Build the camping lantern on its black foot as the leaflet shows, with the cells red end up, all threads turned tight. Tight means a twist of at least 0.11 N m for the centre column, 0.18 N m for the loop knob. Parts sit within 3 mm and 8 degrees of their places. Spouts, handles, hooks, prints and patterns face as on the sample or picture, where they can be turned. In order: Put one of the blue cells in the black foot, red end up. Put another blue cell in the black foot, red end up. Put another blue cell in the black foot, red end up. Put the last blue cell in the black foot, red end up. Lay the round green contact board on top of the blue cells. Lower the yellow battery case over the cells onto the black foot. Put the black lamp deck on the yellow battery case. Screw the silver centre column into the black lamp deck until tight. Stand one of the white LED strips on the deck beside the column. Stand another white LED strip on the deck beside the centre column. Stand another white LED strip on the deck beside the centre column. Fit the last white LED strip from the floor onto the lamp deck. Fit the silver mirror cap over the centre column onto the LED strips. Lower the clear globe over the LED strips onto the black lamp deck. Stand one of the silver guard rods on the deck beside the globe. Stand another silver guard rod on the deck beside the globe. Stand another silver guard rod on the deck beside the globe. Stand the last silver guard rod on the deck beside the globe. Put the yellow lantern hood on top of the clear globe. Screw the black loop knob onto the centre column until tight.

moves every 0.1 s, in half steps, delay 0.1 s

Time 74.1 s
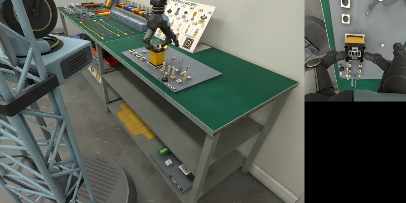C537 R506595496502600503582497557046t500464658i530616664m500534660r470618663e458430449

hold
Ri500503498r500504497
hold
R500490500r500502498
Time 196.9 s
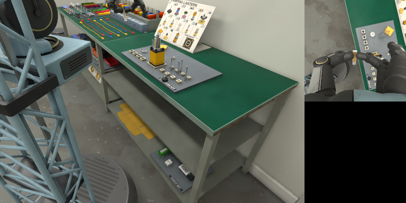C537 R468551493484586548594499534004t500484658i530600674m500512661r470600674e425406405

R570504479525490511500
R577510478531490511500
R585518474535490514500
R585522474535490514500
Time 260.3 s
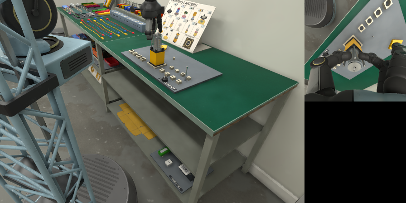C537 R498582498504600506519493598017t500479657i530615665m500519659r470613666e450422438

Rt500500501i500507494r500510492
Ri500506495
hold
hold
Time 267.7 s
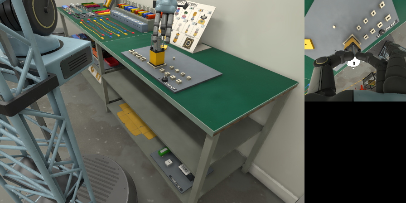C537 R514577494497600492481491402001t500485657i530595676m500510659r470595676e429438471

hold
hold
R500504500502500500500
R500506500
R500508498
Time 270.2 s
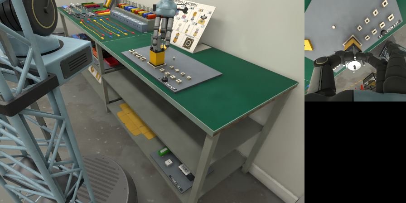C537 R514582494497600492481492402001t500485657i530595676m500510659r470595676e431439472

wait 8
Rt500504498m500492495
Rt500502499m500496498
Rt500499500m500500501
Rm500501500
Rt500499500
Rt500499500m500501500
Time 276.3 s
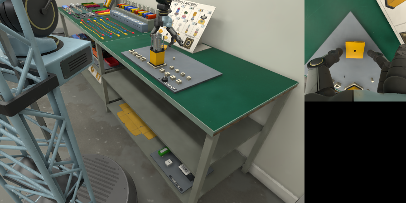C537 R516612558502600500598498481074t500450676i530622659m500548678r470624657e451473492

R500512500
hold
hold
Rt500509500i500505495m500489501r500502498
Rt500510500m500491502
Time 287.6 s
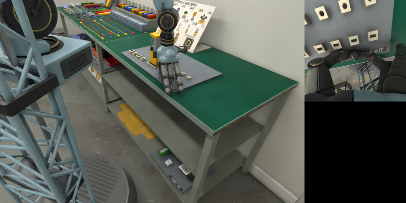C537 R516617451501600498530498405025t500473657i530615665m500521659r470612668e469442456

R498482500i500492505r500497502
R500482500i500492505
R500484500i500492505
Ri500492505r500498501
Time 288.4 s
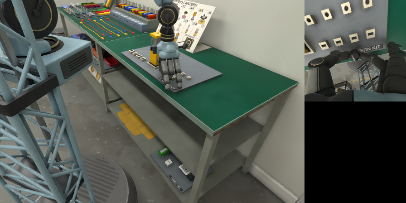C537 R515613451501600498530498405025t500473658i530599675m500522660r470606671e465439456

R500484502500492500500i500498501
R500468504500482500500r500496502
R497448514500460500500
R493434525500440500500r500496502
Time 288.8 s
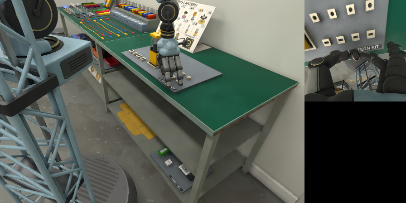C537 R515607453502600498543498410025t500473658i530598675m500522660r470601674e461435453

R492422541500424500500
R489416553500414500500i500499500r500497501
R488416561500408500500
R487420565500408500500i500499500r500497501
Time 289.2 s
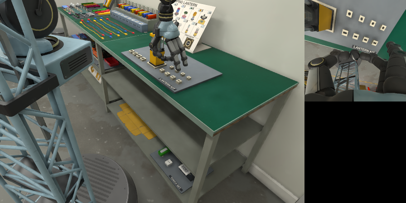C537 R513590463503600500587497450025t500473658i530597676m500522660r470597675e450425445

R487424569498408502500i500498501r500497501
R485428571498410502500
R485434571500410502500
R487440569500410500500
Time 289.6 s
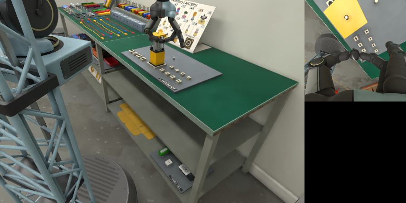C537 R510575477503600501599497514025t500473658i530595677m500522660r470595676e443419437

R487448567500408500500
R487456567500408502500
R488470559500410502500
R491484551500414502500
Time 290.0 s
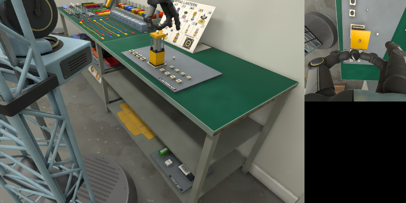C537 R507566492502600502564498577025t500473658i530595677m500522660r470595676e443417433

R492506535500428502500
R496522524502446500500
R499530510502468500500
R500526504502484500500
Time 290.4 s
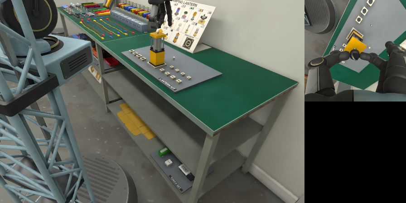C537 R506569496501600502535498594025t500473658i530595677m500522660r470595676e448419435

R498516500
hold
R500500500
hold
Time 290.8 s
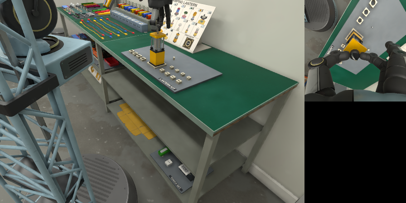C537 R506571496501600503533497594025t500473658i530595677m500522660r470595676e449420435

hold
R500502500
R500504498
R502508498498500500500
R502510500
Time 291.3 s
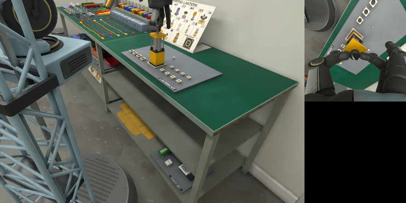C537 R506572496501600502533498594025t500473658i530595677m500522660r470595676e449420436

R500512502
R498510500
hold
R500502500
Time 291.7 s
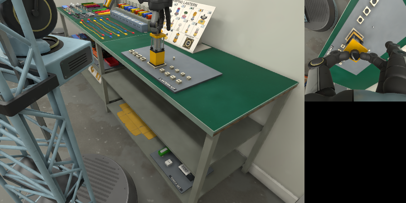C537 R506574496501600502533498594025t500473658i530595677m500522660r470595676e450421437

hold
hold
hold
hold
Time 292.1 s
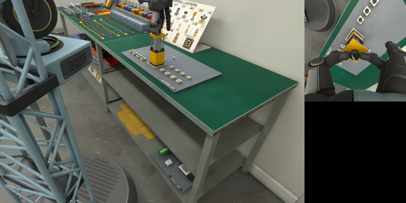C537 R506574496501600502533498594025t500473658i530595677m500522660r470595676e450421437

hold
hold
hold
hold
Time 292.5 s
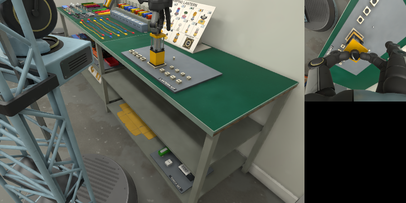C537 R506574496501600502533498594025t500473658i530595677m500522660r470595676e450421437

hold
hold
hold
R500500500500524500500
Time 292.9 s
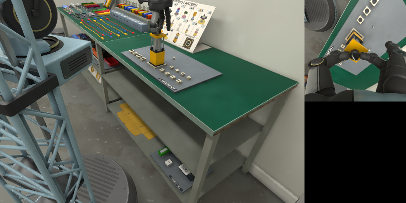C537 R506574496501600502533498594025t500473658i530595677m500522660r470595676e450421437

R500502500500548500500
R500502500500574500500
R500502500500588500500
R502502500500596500500
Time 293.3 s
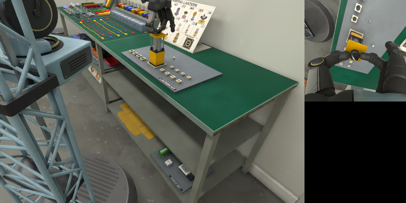C537 R506574496501600501573498569025t500473657i530595677m500522660r470595676e446422441

R502500500500598498500
R500500498500600498500
R500500498500600500500
R500502500500602500500
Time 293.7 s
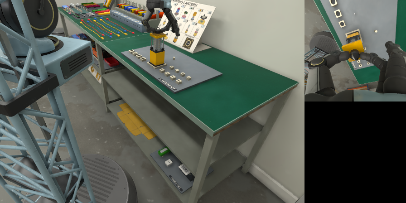C537 R506574496502600501600498505025t500473657i530595677m500522660r470595676e440423446

R502502500500602500500
R500500498500602500500
R500500498500602500500
R500500500500602500500
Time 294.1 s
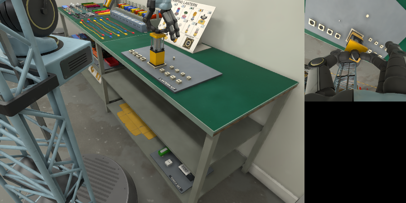C537 R506574496501600500577499436025t500473657i530595677m500522660r470595676e434425453

R498502500500602500500
R500502500498602500500
R500500500498602500500e461524544
R498500500500602500500
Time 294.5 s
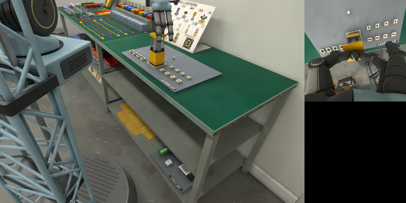C537 R506574495500600499515498401025t500474657i530595677m500522660r470595676e427429461

R498502500500602500500
R500502498500602500500
R500502500500602500500
R498500500500602500500
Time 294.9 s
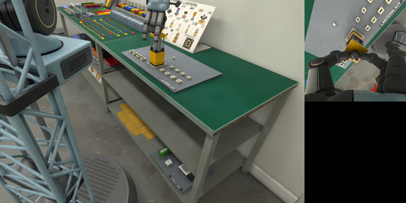C537 R506574495499600499444499417025t500474657i530595677m500522660r470595676e420434468

R498502500500600500500
R500502502498584500500
R500500500500564500500e468534537
R500500500500536500500
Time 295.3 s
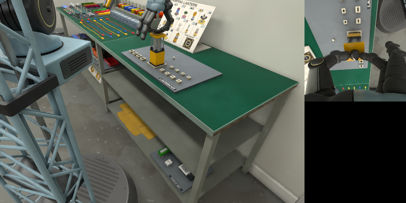C537 R506575495499600500407499464025t500474657i530595677m500522660r470595676e413440476

hold
hold
hold
hold
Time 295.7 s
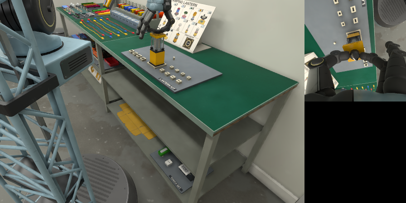C537 R506575495499600500405499469025t500474657i530595677m500522660r470595676e412441477

hold
Rt500503499m500493497
Rt500501500m500497499
Rt500499500m500500501
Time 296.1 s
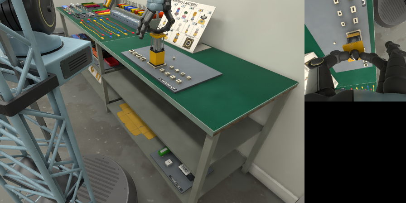C537 R506575495499600500405499469025t500473658i530595677m500522660r470595676e412441477

Rm500501500
Rt500499500
Rt500499500m500501500
Rt500497500m500503500
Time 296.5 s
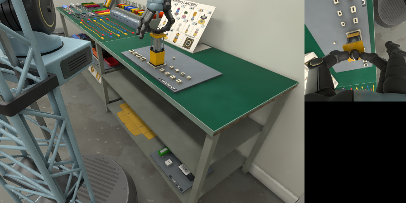C537 R506574495499600500405499469028t500472658i530595677m500523660r470595676e412441477

Rt500495500m500504500
hold
Rt500499500i500514493m500503499r500514493
Ri500520488r500517491
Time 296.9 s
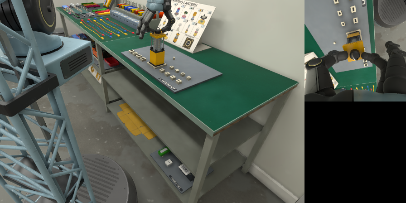C537 R506575495499600500405499469036t500468657i530597676m500527660r470597675e412441477

Ri500521487m500501500r500517490
Ri500517487r500516489
Ri500512491r500514489
R500500500500498500500r500511492
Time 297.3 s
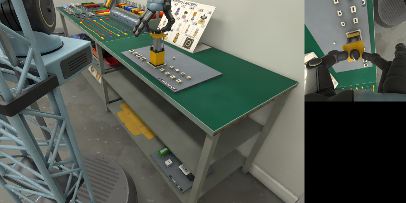C537 R506575495499600500405499469036t500469657i530620661m500528660r470618662e412441477

R500498500500478500500i500504497r500506495
R500498498500454500500i500501499
R502496498500428500500
R502496498498410500500
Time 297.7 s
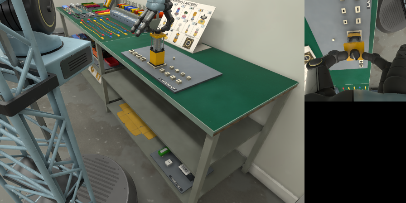C537 R506574495499600499418499442036t500469657i530623658m500528660r470624657e415438473

R500494500498400500500i500502498
R500494500500398500500
R502494500500396502500i500503497
R502494500500394500500
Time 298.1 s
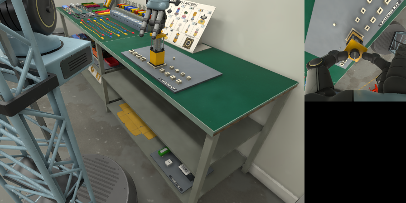C537 R506573495500600498478498403036t500469657i530622659m500528660r470624657e421432465

R500494502500394500500i500503497
R498494500500396500500
R502496500498398500500
R502498500500398500500
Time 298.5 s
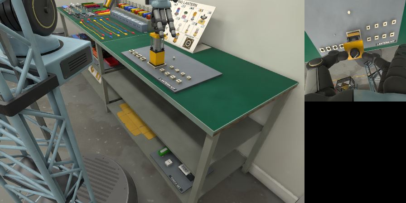C537 R506572495502600498551497414036t500469657i530622659m500528660r470624657e428426457

R500500500500398500500
R500500500500398500500
R500500500500400500500
R500498502500402500500
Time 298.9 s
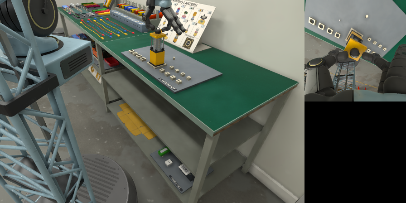C537 R506572496503600499598497479036t500469657i530622659m500528660r470624657e434423450

R500498500500404500500
R500500500500402500500
R500500500500402502500
R500500500500402502500
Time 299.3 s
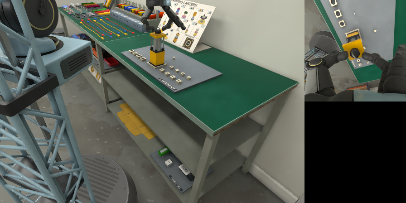C537 R506572496503600501592497539036t500469657i530622659m500528660r470624657e441421443

R500500502500402500500
R500500502502402500500
R500498500500404500500
R500498498500404500500
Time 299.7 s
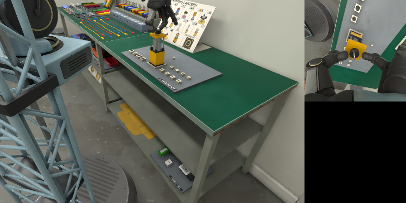C537 R506572496502600503537497593036t500469657i530622659m500528660r470624657e447420438

R498500500500402500500
R498500500500402502500e526502481
R500500500500402502500
R500500500500402500500
